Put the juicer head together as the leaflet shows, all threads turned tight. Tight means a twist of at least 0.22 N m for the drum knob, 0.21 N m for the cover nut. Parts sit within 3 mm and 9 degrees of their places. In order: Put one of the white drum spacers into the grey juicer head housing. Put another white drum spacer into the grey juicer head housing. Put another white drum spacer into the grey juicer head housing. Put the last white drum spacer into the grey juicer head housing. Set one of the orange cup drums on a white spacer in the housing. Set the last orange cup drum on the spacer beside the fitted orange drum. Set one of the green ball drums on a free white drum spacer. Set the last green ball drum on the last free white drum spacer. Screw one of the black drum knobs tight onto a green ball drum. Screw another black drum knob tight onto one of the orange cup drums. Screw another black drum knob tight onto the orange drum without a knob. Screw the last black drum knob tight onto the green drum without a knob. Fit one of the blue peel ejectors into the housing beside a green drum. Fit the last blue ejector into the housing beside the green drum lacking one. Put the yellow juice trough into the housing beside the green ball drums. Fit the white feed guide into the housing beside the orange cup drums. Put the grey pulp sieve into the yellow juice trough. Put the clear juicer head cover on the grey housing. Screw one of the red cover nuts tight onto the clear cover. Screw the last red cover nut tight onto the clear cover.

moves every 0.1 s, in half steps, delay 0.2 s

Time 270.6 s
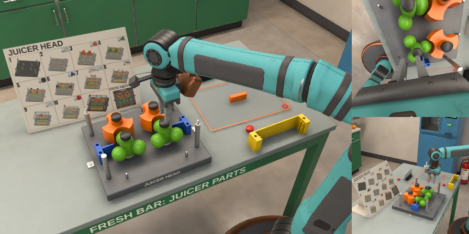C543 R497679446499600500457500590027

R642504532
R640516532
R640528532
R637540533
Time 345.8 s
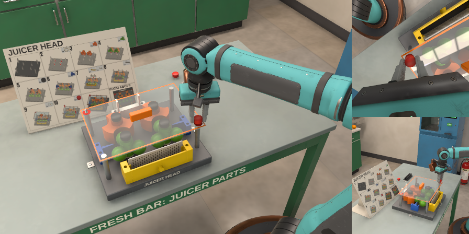C543 R518684445500600500400500497026

R503502497499630498500
R502502496499630498500
R503502497499630499500
R501502498498630499500
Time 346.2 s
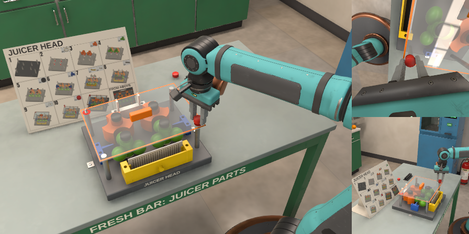C543 R518684445500600500430500571026

R501502498498630499500
R500502498498598500500
R502502498498554500500
hold
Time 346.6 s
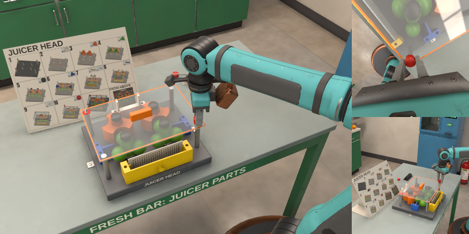C543 R519684445500600500503500600026

hold
hold
R501500498498456501517
R501500498498410501500
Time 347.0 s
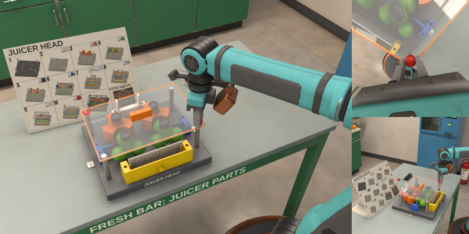C543 R519684444500600500527500596026

R502498498500378500500
R502496498500372500500
R500496498500372500500
R501498498500372500500
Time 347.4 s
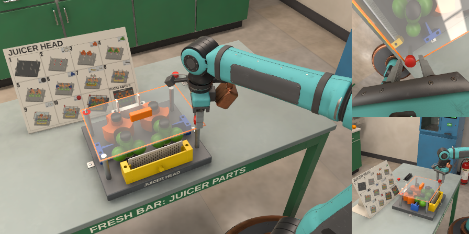C543 R519684445500600499483501599043

R501498498502372501500
R501498499501372501500
R502498499501372502500
R502498499500372500500
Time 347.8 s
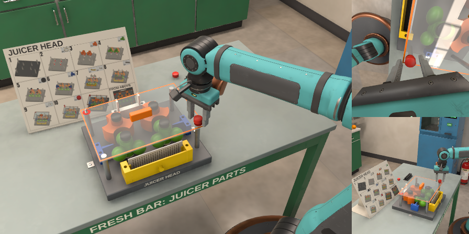C543 R518684445500600500417501555043

R502498498500370500500
R502498498500370500500
R500498498500372502500
R501498498499372502500
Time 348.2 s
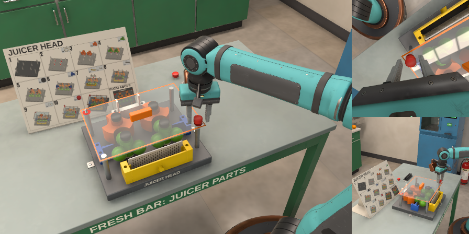C543 R519684445500600500403500478043

R501498498499372502500
R501498499500372500500
R502498499500372500500
R502498499501372502500
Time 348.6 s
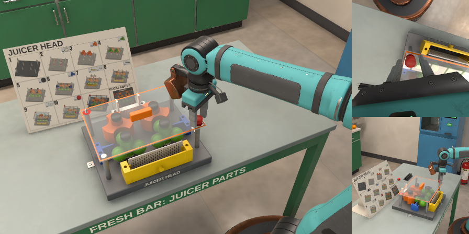C543 R519684444500600499450499414043

R500498498500370502500
R500498498500370502500
R501498498500372500500
R503498499500372500500
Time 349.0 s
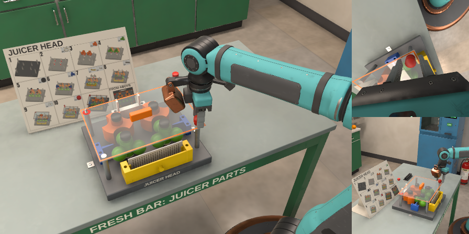C543 R519684445500600500528500404043

R501498498500372500500
R502498499500372500500
R500498500500372500500
R502498499500372500476
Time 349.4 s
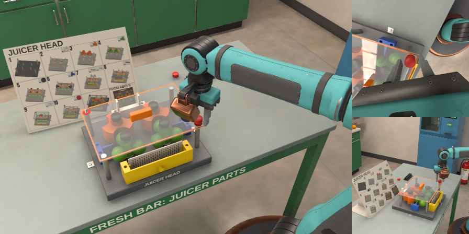C543 R519684444500600499589500455043

R502498498500428500500
R501498496500514500500
R502498499500590500500
R502498498500622500500
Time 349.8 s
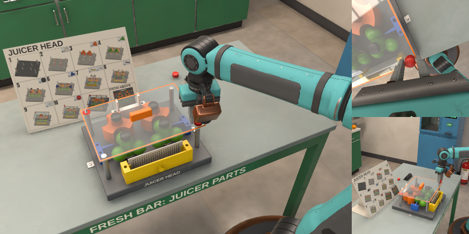C543 R518684445500600499597500526027

R502498498500630498492
R502498498500630498500
R502498499499630498500
R502498499500628500500
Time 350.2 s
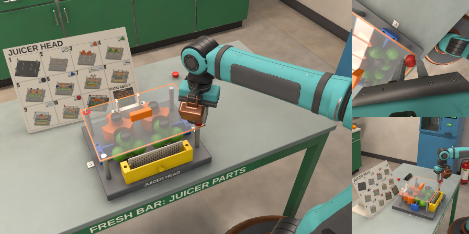C543 R518684445500600500593500463027

R501498499500628500500
R501498498500628500500
R503498499500628500500
R502498498500630500500
